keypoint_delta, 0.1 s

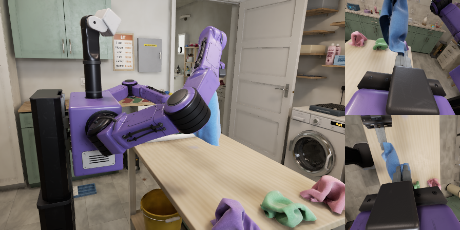R 143 137 913, 6 90 42, 89 -24 40, 7. L 70 261 981, 39 14 -91, -92 0 -40, 2. Base. Camera 1357, 1 24 97, 100 -2 0

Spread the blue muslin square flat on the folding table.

R508510493476491517485492520 L495451522501551515492551511 B500500500
